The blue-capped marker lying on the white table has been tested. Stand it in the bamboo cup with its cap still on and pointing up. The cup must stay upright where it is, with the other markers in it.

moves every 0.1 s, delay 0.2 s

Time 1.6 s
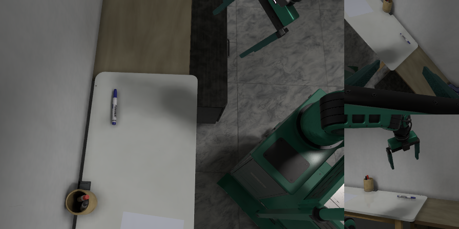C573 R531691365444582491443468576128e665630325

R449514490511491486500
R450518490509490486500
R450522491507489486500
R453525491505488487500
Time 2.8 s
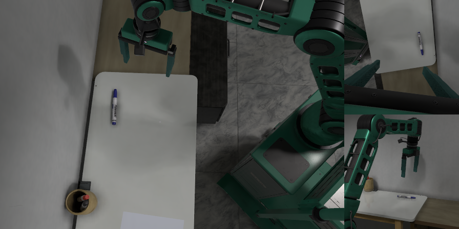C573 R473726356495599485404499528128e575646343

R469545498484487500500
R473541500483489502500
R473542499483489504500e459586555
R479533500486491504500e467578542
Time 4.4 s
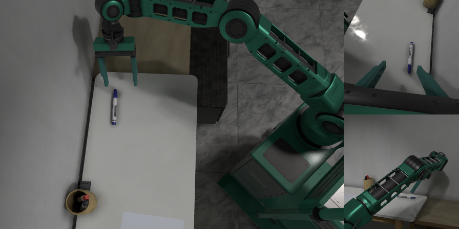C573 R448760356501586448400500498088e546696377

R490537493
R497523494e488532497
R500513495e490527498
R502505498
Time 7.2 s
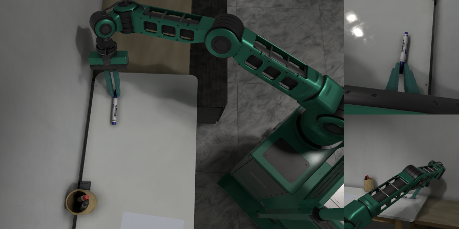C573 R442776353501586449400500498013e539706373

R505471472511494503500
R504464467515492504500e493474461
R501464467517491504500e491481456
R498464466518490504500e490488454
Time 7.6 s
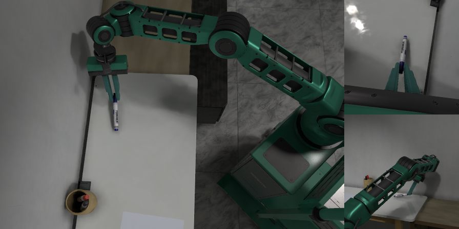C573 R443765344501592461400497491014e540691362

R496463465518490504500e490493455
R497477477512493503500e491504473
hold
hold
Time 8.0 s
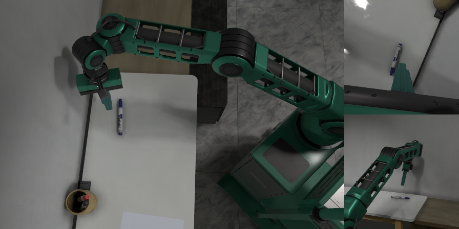C573 R441751331499598482403495477000e540682342

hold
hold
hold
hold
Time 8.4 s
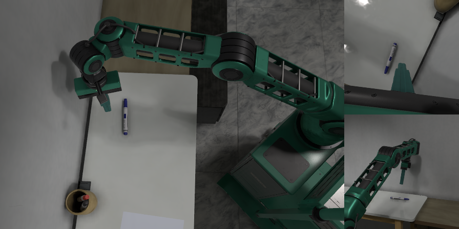C573 R441752331499599483403495477000e540682342

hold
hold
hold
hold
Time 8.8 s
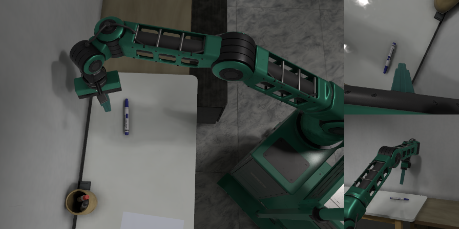C573 R441752331499599483403495477000e540682342

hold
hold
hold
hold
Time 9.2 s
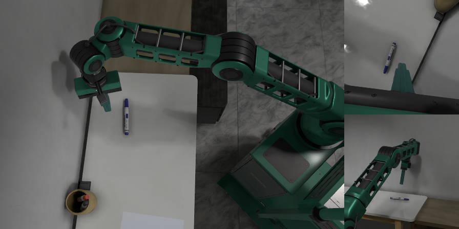C573 R441752331499599483403495477000e540682342

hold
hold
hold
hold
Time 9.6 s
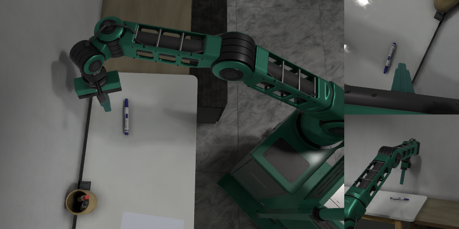C573 R441752331499599483403495477000e540682342

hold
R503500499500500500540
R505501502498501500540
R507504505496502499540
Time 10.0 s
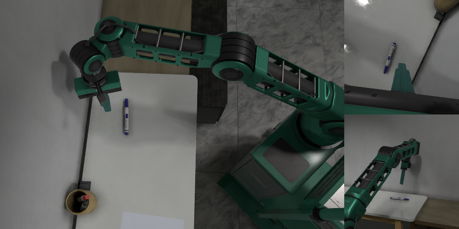C573 R441752331499599483403495477000e540682342

R512509511492504498540
R516515516488506497540
R519520521485507496524
R519526519483508496500
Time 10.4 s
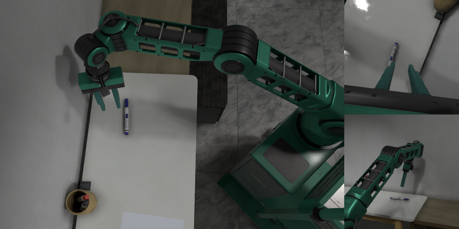C573 R445755336501596472402496483058e542681351

R519535517484508496500
R516538511487506497500
R511535505492503498500
R506524501496502499500e491530515
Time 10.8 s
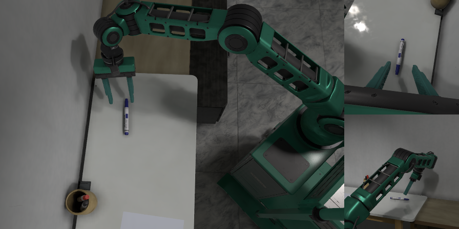C573 R452769344502588452400499494064e546685367

R503513496
R502508499
hold
hold
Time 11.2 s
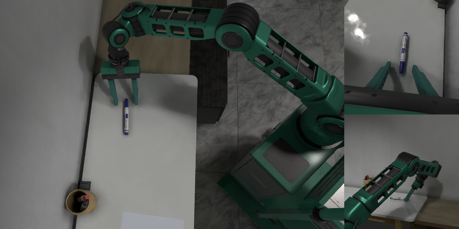C573 R453776344502586448400500496064e545688368

R502499498
hold
hold
hold
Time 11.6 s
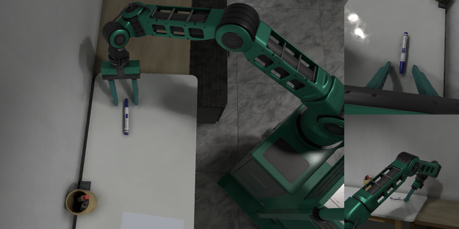C573 R453776344502586448400500496064e545688368

R502500498
R502500497
hold
hold
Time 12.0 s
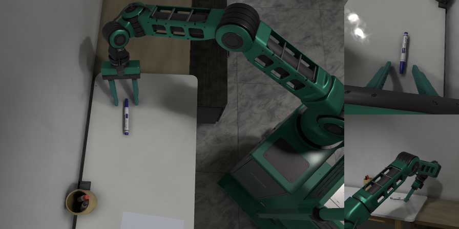C573 R453776344502586448400500496064e545688368

hold
R502499499500500500460
R502499499500500500460
R502500498500500500460
hold
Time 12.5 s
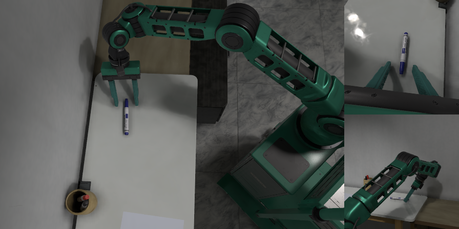C573 R453776344502586448400500496064e545688368

R502500498500499500460
R502499499500499500476
hold
hold
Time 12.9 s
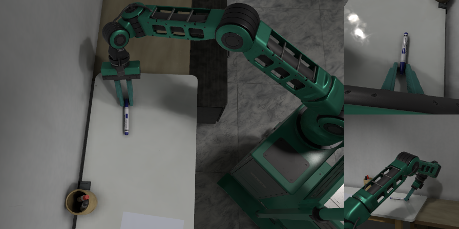C573 R453776344502585448400500495024e545689369

hold
hold
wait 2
R501495497
R501487495502500501500
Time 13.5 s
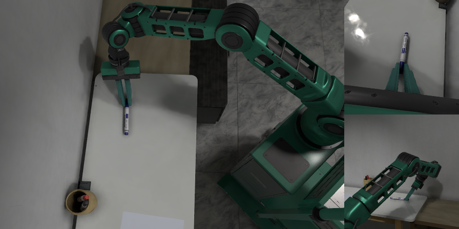C573 R453776344503585448400500495013e545689369

R500472490505498503500
R498459484508496505500
R497453477512495506500
R495453471515494507500
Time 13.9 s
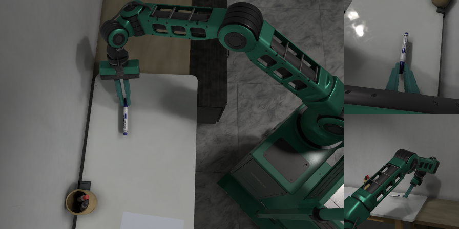C573 R452766341500588453400497493013e547681363

R494456466517493509500
R493458464518493509500e502478442
R492460461518493510500e502484440
R491464460518493509500e503490442
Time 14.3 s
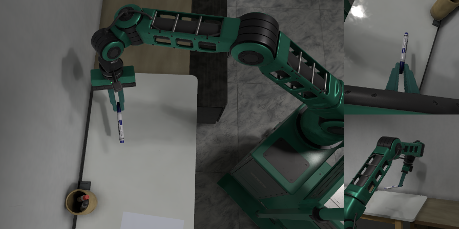C573 R450748328493596474402488482013e552664339

R491466457518493509500
R491468455517493509500
R490469453517492509500
R490472453518493509500
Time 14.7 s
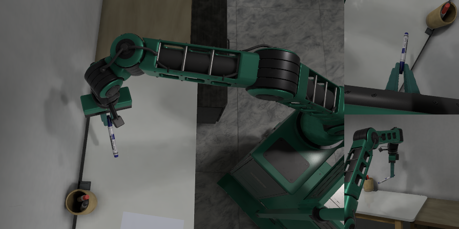C573 R445733311481598497407481468013e558657312

R490474450518493509500
R489475450518493510500
R489478452517493510500
R490479451517493509500
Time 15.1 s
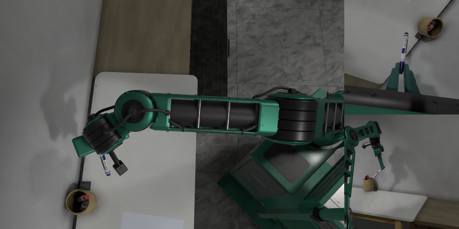C573 R441722291468593518414479453013e564659287

R489482453517493509500
R489485452518493510500e496531460
R490486452518492510500
R490489456517493509500
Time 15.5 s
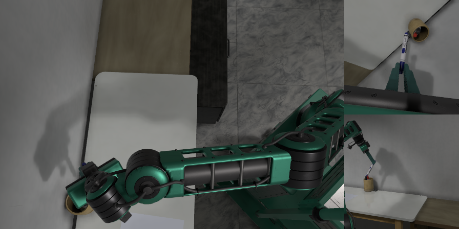C573 R436714271453581535422481440013e567668266

R491491460516493509500
R491494465515494509500
R494495472512495507500
R496498484508497504500
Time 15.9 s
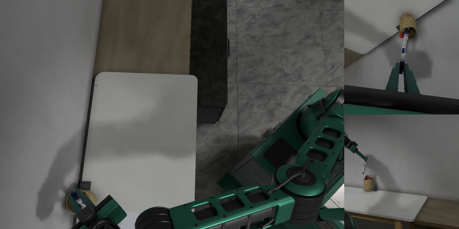C573 R432710254440564547431487429013e569680251

R499499492
hold
hold
hold
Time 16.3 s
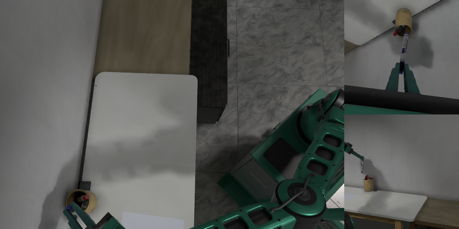C573 R431710250436559550433490426013e570684247

R498499502
R493500506
R485503512501500501500
R479508516502499501500
R476516517
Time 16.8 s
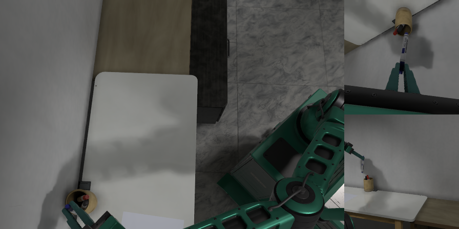C573 R429710251436559550433490426013e567685249

R478524515
R486533507
R494539499501499501500
R499541494
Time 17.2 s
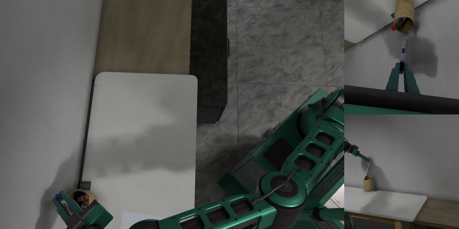C573 R419718258435558550434491425013e561691251

R500541494e494525491
R500536495e491523496
R500532496
R501522496
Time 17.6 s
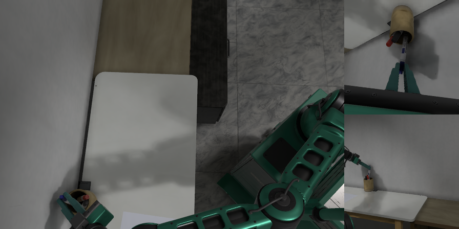C573 R418735256435557550435491425013e563700244

R501516497
R501509497
R501504498
hold
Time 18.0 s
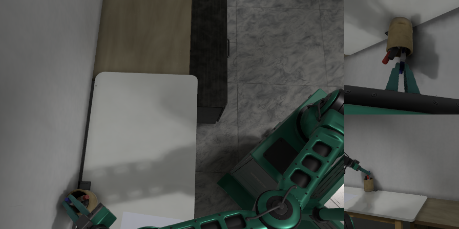C573 R418745255435557550435491425013e563704242

hold
hold
hold
R501499500500500500526
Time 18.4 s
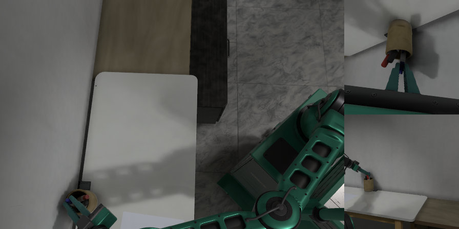C573 R418745255435557550435491425013e563704242

hold
hold
hold
hold
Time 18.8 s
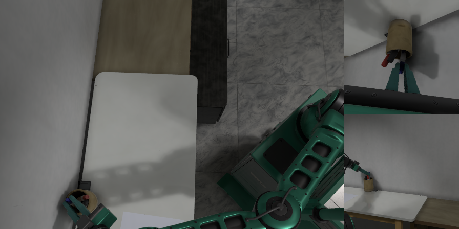C573 R418745255435557550435491425013e563704242

hold
R502499498
R506493495
R512484491
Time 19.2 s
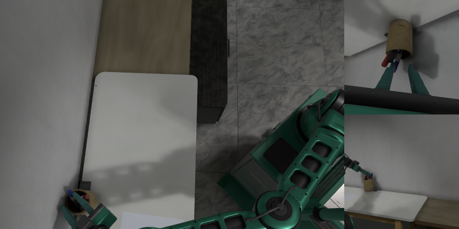C573 R418745255435557550435491425039e563704242

R519470486
R524459482
R525452480
R523453481
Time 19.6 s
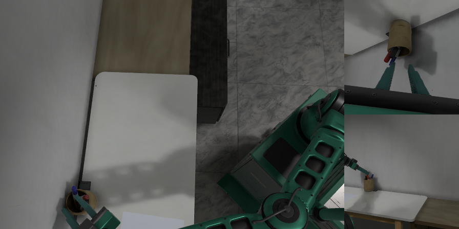C573 R423737251435557550435491425039e569697240

R518463486
R512475491
R506488496
hold
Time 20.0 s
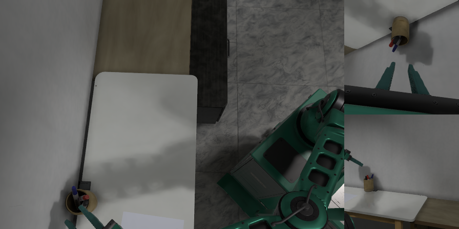C573 R432719244435557550435491425039e574689241

hold
hold
hold
hold
